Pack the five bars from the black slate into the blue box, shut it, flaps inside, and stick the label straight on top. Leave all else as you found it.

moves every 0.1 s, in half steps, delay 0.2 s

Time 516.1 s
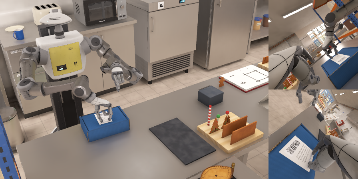C530 R451742585507597476595501532015t515529634i516573635m507547580r489543571e342704614 L469723639513578439484563576031t513482634i516416636m507453580r489456571e490759745

R464482571
R460492585e450504490
R464502579
R476514551
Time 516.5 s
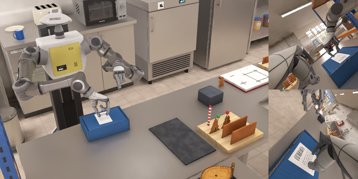C530 R446739596507597476595501531015t515529634i516573635m507547580r489543571e336704612 L469723640513579440484561577031t513482634i516416636m507453580r489456571e493756747

R489520522
R496520507
R498518503
hold
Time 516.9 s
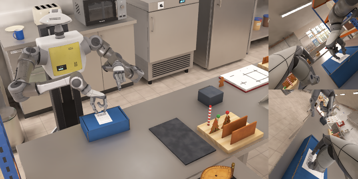C530 R442742605507597476595501531015t515529634i516573635m507547580r489543571e329706611 L469723639513579440484561577031t513482634i516416636m507453580r489456571e493756747

hold
R499506502
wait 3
L497498501
hold
